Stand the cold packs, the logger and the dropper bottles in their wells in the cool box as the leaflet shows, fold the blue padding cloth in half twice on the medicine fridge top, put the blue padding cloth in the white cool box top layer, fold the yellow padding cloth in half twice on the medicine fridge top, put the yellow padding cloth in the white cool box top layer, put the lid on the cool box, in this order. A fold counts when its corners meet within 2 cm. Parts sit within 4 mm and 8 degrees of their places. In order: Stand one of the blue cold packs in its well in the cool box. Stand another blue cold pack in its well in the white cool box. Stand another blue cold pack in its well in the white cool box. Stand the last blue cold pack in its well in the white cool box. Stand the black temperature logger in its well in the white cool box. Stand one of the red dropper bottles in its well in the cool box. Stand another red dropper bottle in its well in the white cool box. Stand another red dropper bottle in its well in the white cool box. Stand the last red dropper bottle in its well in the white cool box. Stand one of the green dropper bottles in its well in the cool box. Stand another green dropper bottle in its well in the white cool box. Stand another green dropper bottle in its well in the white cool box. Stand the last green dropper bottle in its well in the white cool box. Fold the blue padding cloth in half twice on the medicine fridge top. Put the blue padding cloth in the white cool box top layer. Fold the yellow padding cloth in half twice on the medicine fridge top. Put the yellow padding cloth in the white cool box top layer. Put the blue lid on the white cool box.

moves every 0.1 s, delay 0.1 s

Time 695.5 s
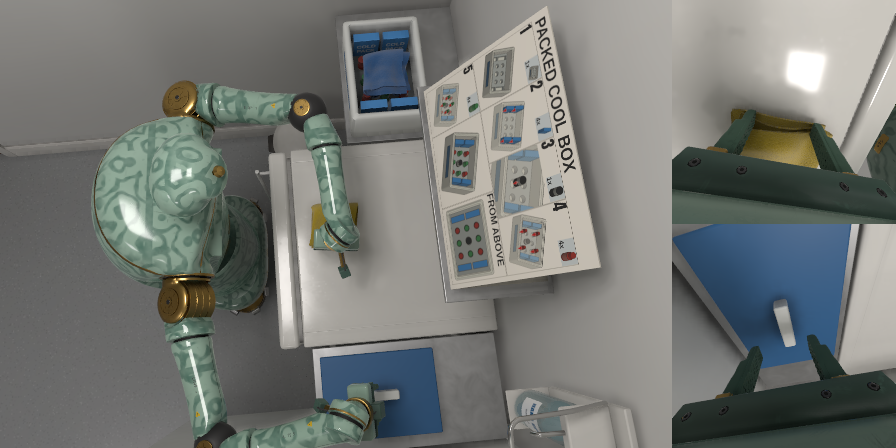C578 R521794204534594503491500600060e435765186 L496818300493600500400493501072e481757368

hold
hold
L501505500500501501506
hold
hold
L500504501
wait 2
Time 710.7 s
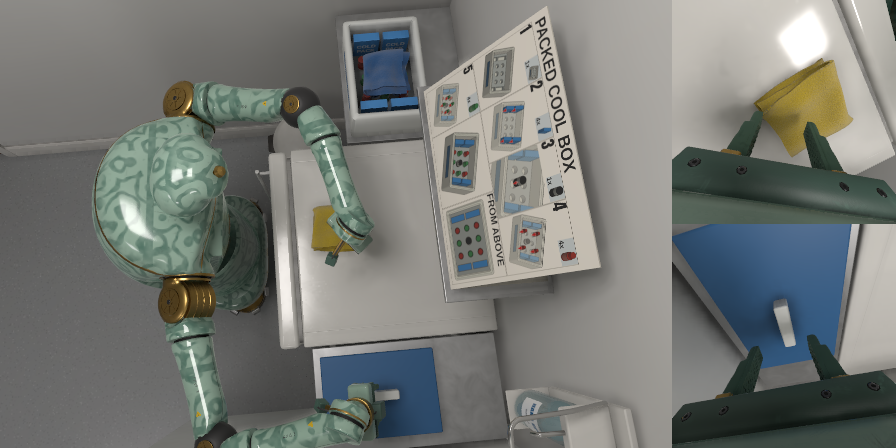C578 R521794204534594503491500600060e435765186 L505807305496600507429492570055e477746367

L496498504499482498500
L496498504499482499500
L496499504499482499500
L496499504499482498500
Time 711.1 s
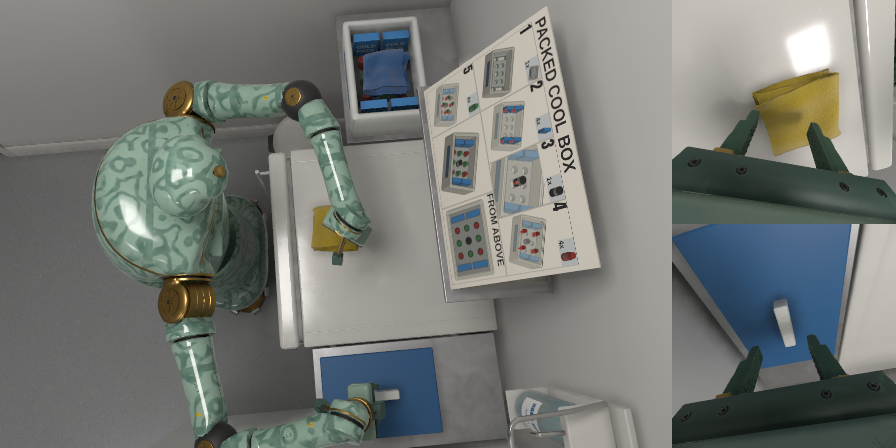C578 R521794204534594503491500600060e435765186 L503806307496600504411495546064e478746371

L496499504499482498500
L496499504499482499500
L497499504499482499500
L497499503499484499500
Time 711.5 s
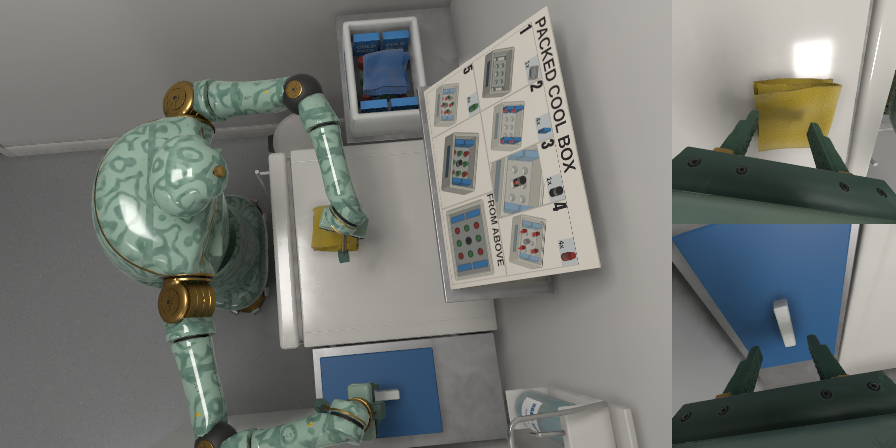C578 R521794204534594503491500600060e435765186 L502806308498600501402498521064e478746375

L497499503499486499500
L497499503500489499500
L498499502500493499500
hold
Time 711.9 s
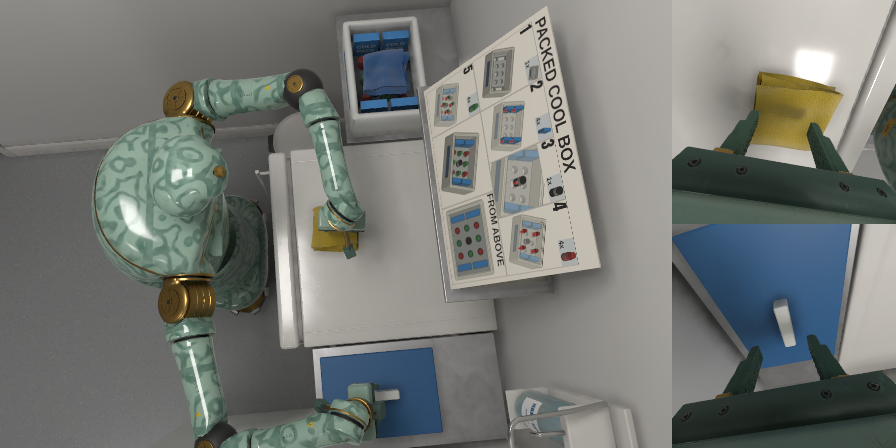C578 R521794204534594503491500600060e435765186 L501806310499600500400499500064e478746378

hold
L499503500500500500500
L499507501
L499511501
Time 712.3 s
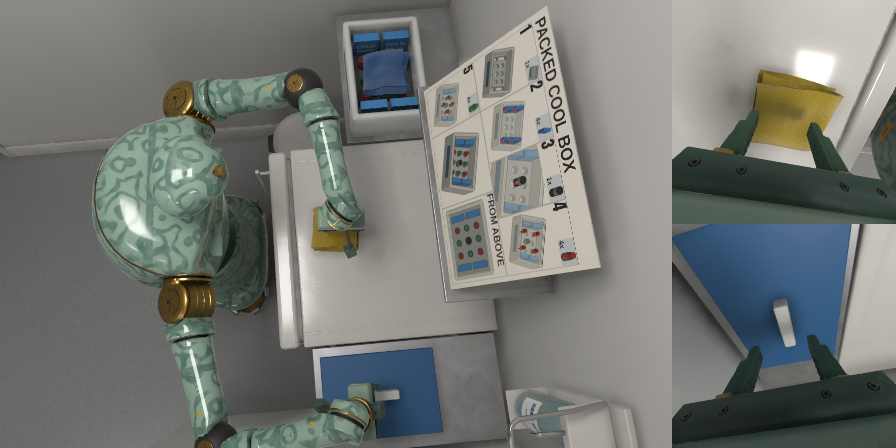C578 R521794204534594503491500600060e435765186 L501806310500600500400500498064e478747378

L499514501
L499514501
L499512501
L499508500
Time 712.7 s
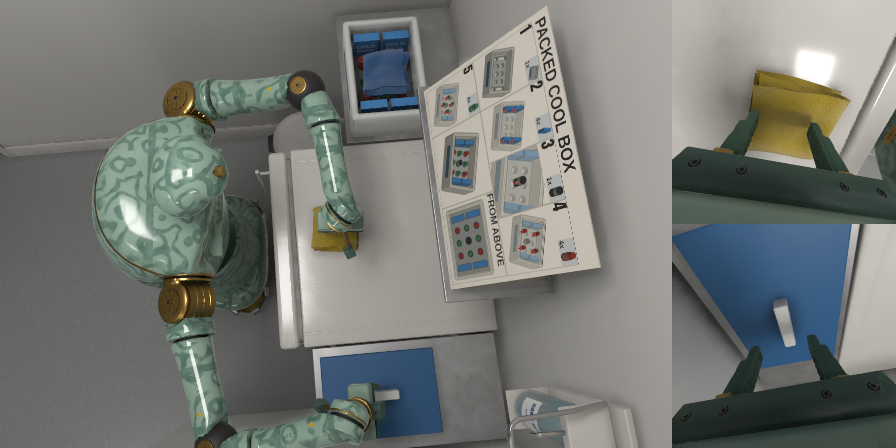C578 R521794204534594503491500600060e435765186 L501812310500600500400500498064e480750378

L499505500
hold
hold
hold
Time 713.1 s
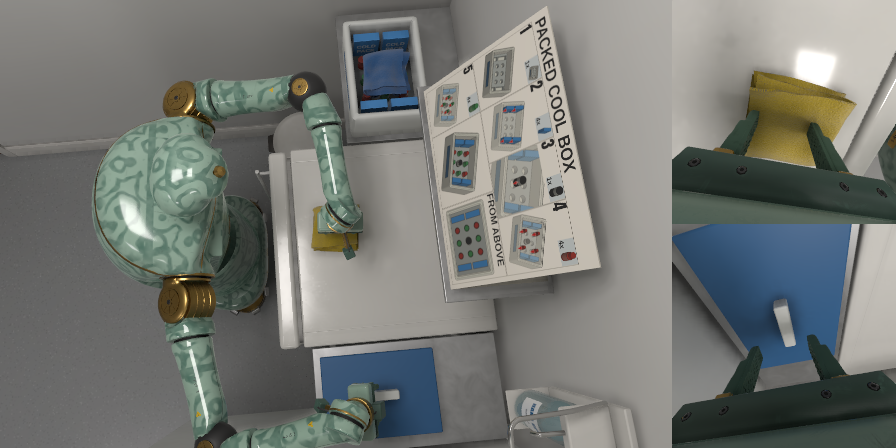C578 R521794204534594503491500600060e435765186 L500814310500600500400500498064e480751379

L499500501
L499501501
L500502500
L500503500
L499503500
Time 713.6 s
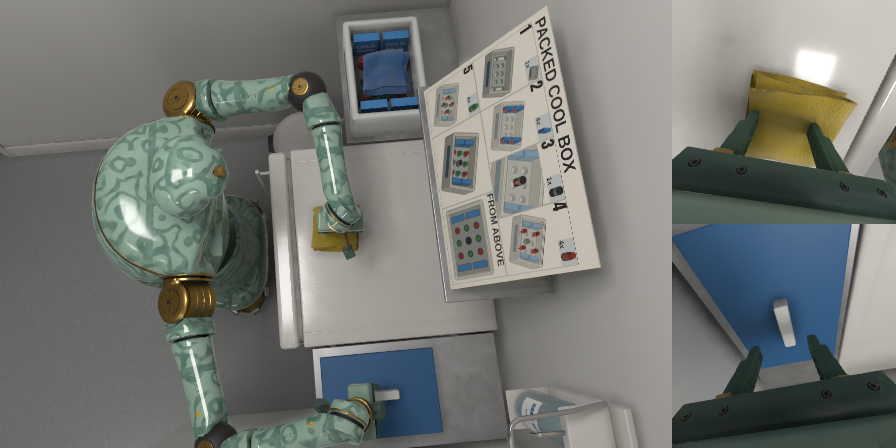C578 R521794204534594503491500600060e435765186 L500815310500600500400500497064e480751379

L499502500
L499502500
L500503500
hold
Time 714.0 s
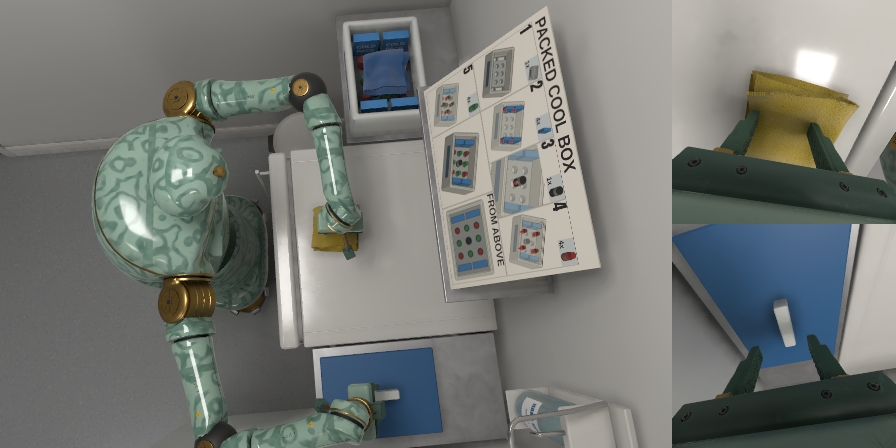C578 R521794204534594503491500600060e435765186 L500816310500600500400500498064e480752379

hold
L499501500
hold
L500502501
hold
L499502500
hold
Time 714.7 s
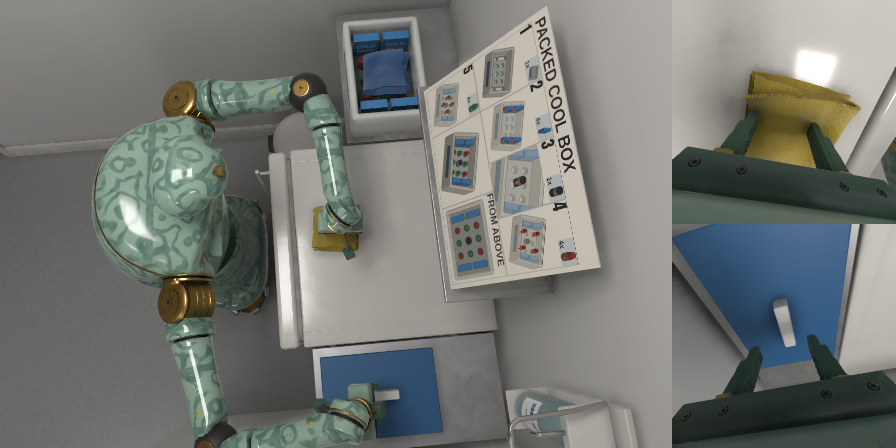C578 R521794204534594503491500600060e435765186 L500817310500600500400500498064e481753379

L500502500501500500493
hold
hold
L499502501
L499502500500500500495
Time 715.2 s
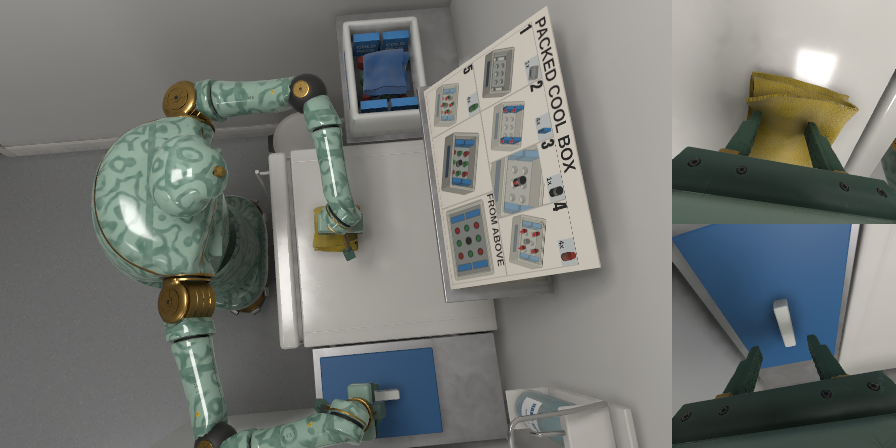C578 R521794204534594503491500600060e435765186 L501817310500600500400500497058e481753378

hold
hold
hold
L500503500500500500494
hold
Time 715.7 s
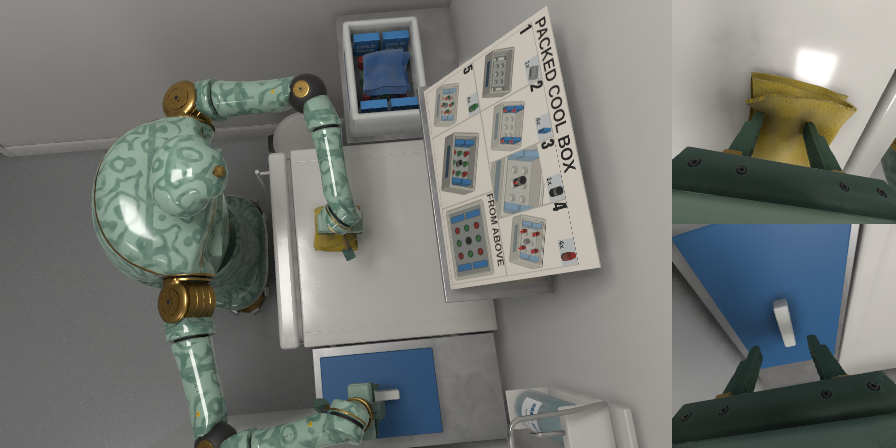C578 R521794204534594503491500600060e435765186 L500817310500600500400500497053e481753378

L500502501
hold
L499502500500500500495
hold
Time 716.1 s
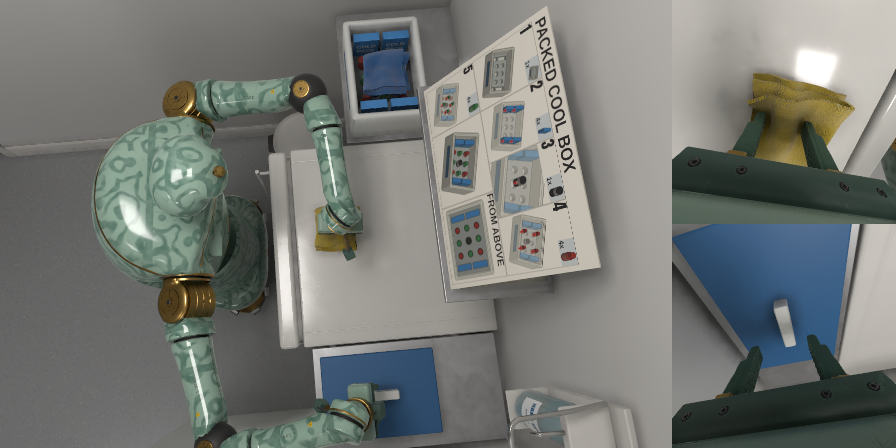C578 R521794204534594503491500600060e435765186 L500817310500600500400500497047e481753378

hold
L500503500
L500503500500500500494
hold
L499502501
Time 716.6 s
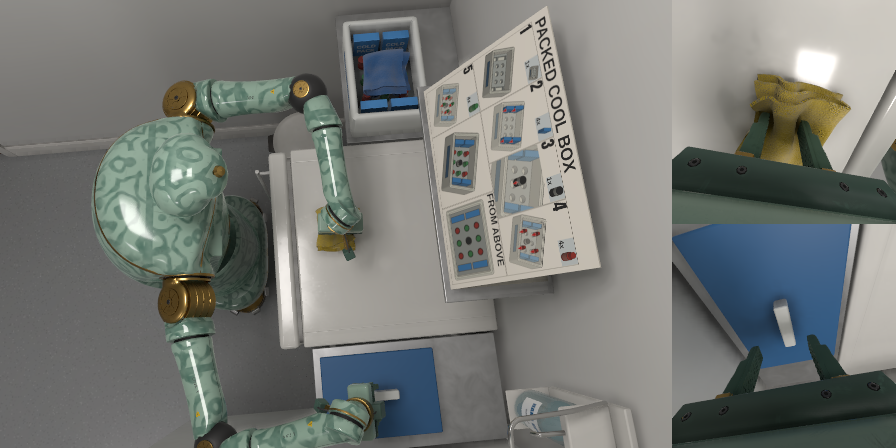C578 R521794204534594503491500600060e435765186 L500817310500600500400500497038e481753378

hold
L500502500500500500494
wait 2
L499503501
L499503501500500500494
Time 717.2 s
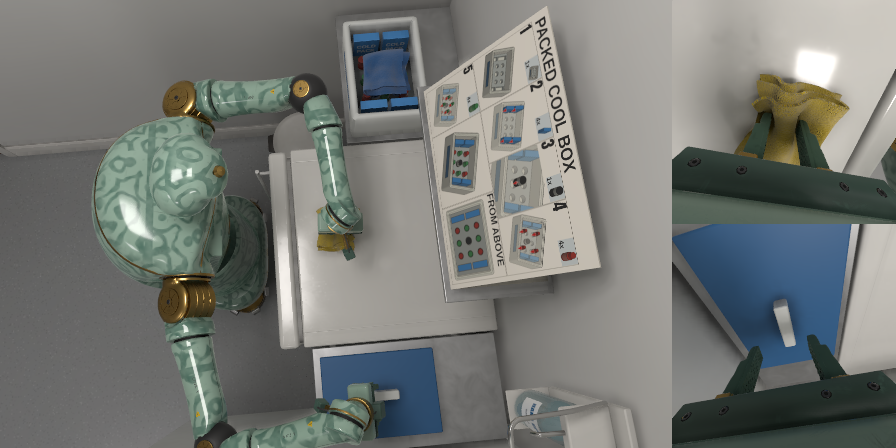C578 R521794204534594503491500600060e435765186 L500817310500600500400500497033e481753378

hold
L500502500
hold
L500503501500500500492
hold
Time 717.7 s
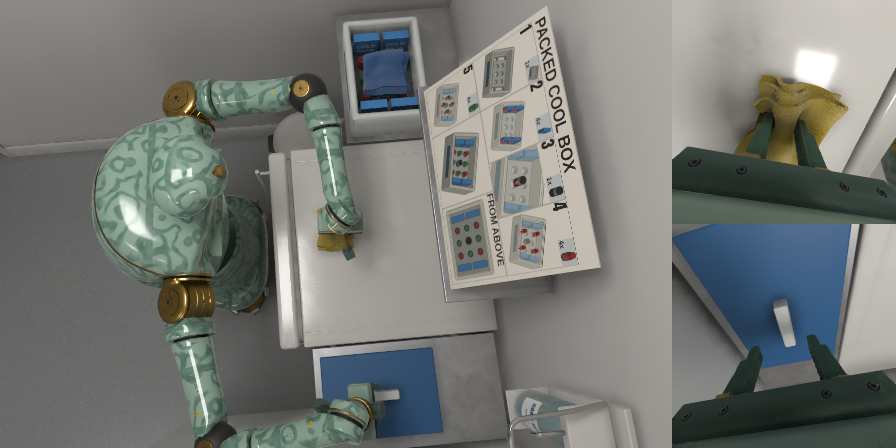C578 R521794204534594503491500600060e435765186 L500817310500600500400500497025e481753378

hold
hold
L500502500501500500492
hold
L499503501500500500490
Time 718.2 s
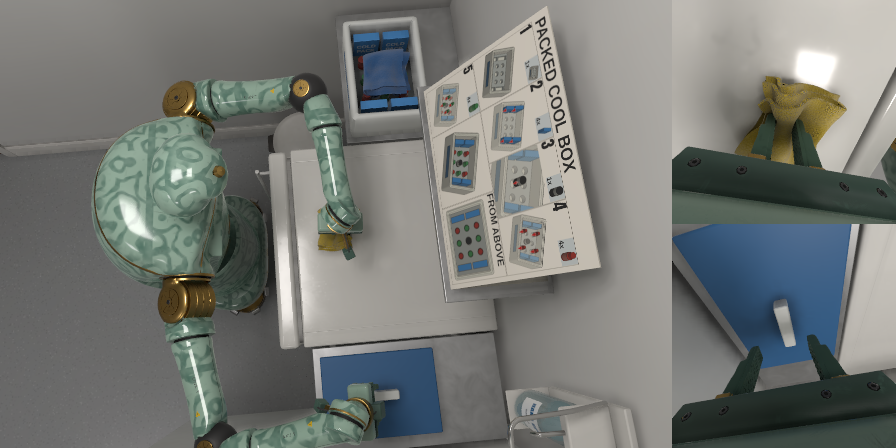C578 R521794204534594503491500600060e435765186 L500817310500600500400500497022e481753378

L499503501500500500490
L500503501500500500490
L500503501500500500490
L500503501500500500491
